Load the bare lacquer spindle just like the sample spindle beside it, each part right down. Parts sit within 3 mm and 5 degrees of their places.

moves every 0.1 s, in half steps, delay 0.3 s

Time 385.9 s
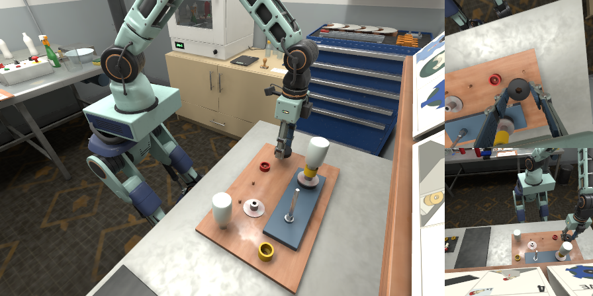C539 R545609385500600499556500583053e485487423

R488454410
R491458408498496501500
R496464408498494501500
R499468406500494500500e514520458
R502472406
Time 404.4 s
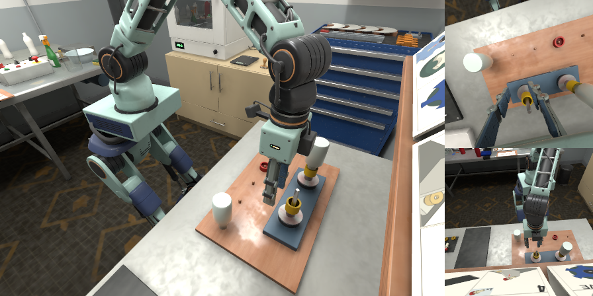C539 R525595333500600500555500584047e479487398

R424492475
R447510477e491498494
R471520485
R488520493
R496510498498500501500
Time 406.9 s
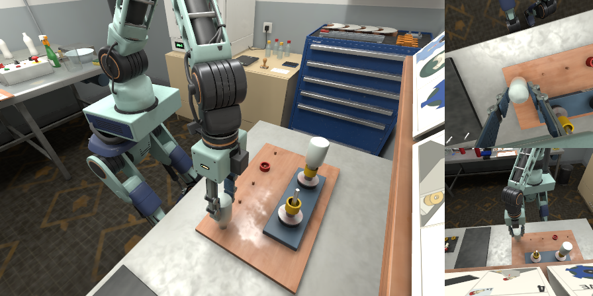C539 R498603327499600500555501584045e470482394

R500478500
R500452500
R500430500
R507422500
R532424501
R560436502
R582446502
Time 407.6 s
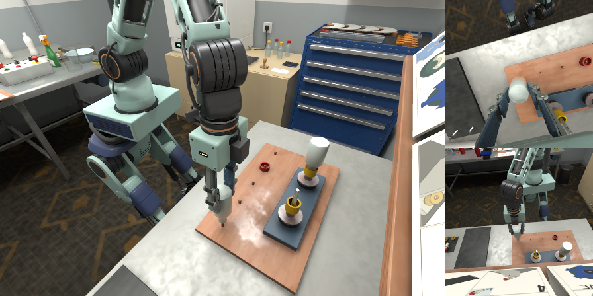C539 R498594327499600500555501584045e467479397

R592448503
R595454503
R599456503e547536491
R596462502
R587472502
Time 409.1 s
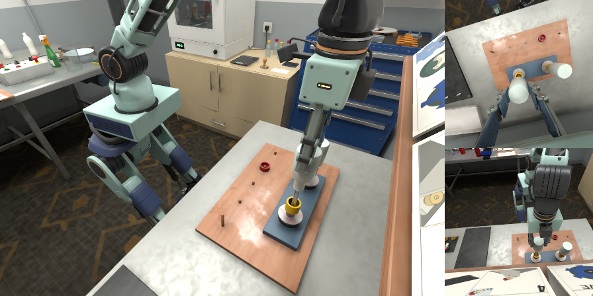C539 R539568328499600499555501583045e482491395

R498528501
R498540501
R500550500
R502546499
R500538500
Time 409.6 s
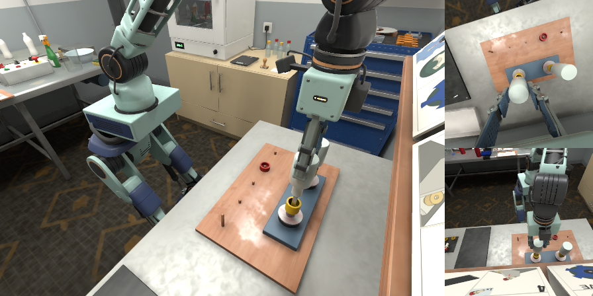C539 R539574328499600499555501583045e483492395

R500530500
R500526500
R500514500
R500504500
hold
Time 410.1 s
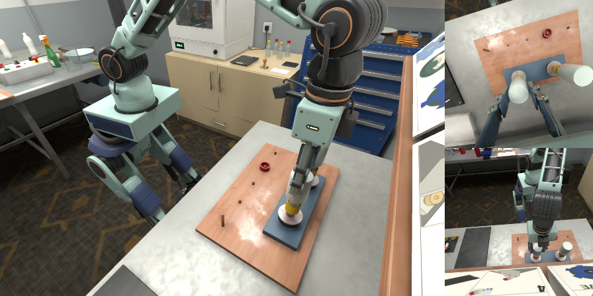C539 R539586328499600500555501584045e485495394

hold
R500500500
hold
hold
hold
R500500500500500500515
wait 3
R500494500
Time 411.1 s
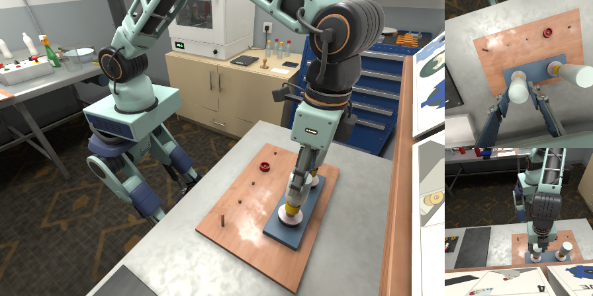C539 R539586328499600499555501583046e485495394

R497476502
R488454508
R473436517
R455430529
R439442539
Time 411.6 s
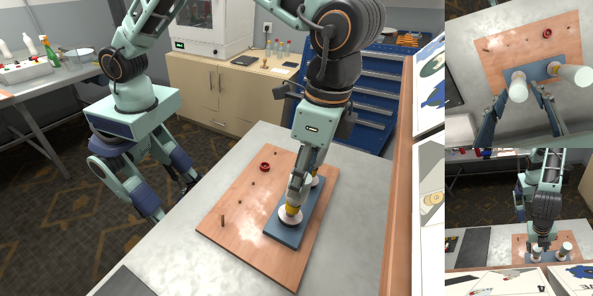C539 R539584328499600499555501583060e484494394

R437460543
R447480536
R462494527
R483500511
hold
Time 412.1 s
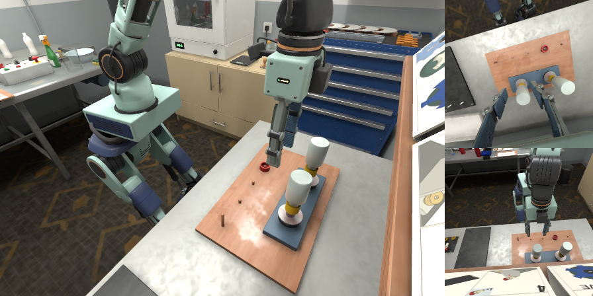C539 R526568337500600499555501583060e471480403

hold
hold
hold
hold
hold
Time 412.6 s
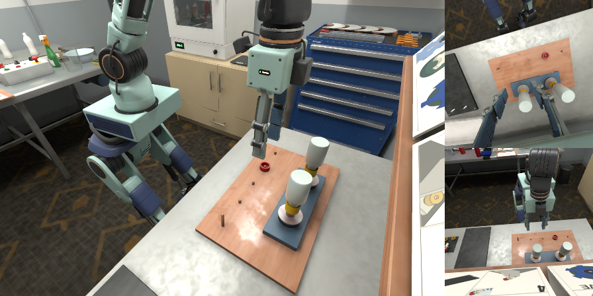C539 R521568340499600499555501583060e467476406

hold
hold
hold
hold
hold
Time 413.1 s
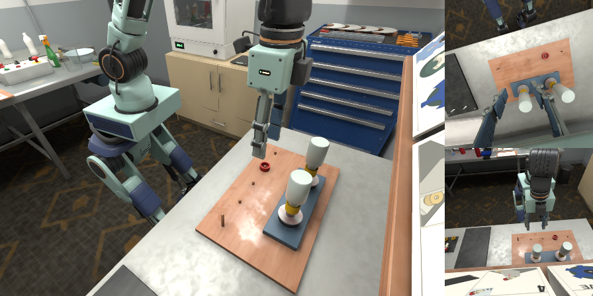C539 R521568340499600500555501583060e467477406

hold
hold
hold
hold
hold
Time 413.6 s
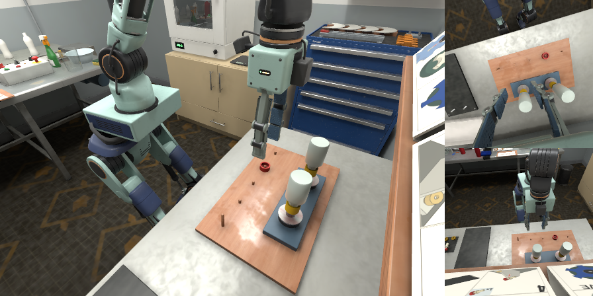C539 R521568340499600500555501583060e467477406

done
